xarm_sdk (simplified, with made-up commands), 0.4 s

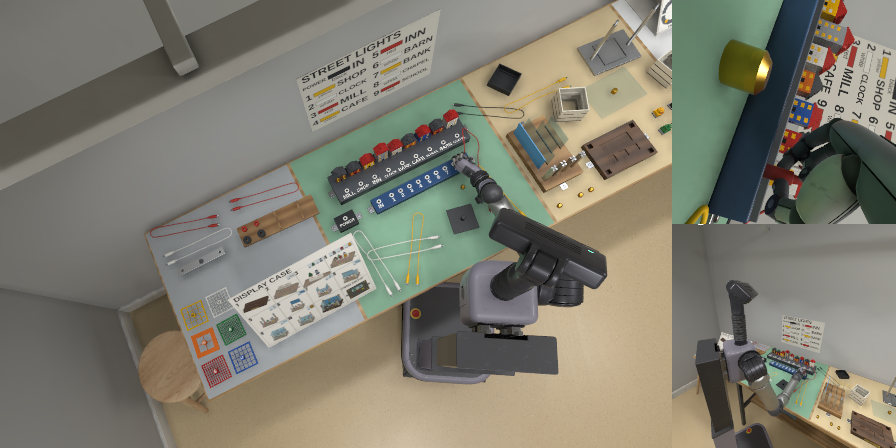R 581 28 39, 87 -8 -49, 22 94 24, 0, tips 11 30 90, 16 46 91, 5 38 53, -8 37 47. Base. Camera -140 289 1687, 26 10 -96, 6 -99 -9
arm.set_servo_cartesian([580.6, 27.7, 39.2, 153.9, 56.6, 144.6])
arm.set_gripper_position(0)
arm.move_thumb(10.6, 30.0, 89.7)
arm.move_index(15.6, 46.4, 91.1)
arm.move_middle(5.3, 38.4, 52.7)
arm.move_ring(-8.3, 36.8, 47.0)
base.move(0.0, 0.0, 0.0)

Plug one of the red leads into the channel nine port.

arm.set_servo_cartesian([580.9, 28.1, 43.3, 153.8, 56.6, 144.5])
arm.move_thumb(17.6, 48.3, 78.4)
arm.move_index(20.3, 27.9, 78.1)
